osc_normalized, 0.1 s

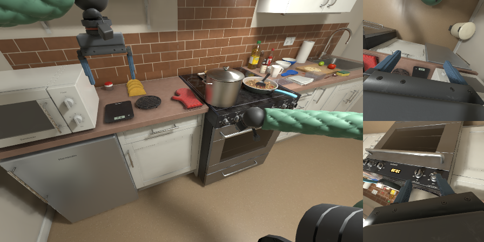R 608 -575 945, 56 -41 -72, 5 88 -47, 62. L 641 6 1280, 0 0 -100, 0 100 0, 110. Camera 142 -36 1456, 74 -28 -61, -36 -93 0

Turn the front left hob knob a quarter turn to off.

[0.008, 0.008, -0.054, 0.002, -0.061, 0.016, -0.12, 0.000, 0.000, 0.000, 0.000, 0.000, 0.000, -1.00]
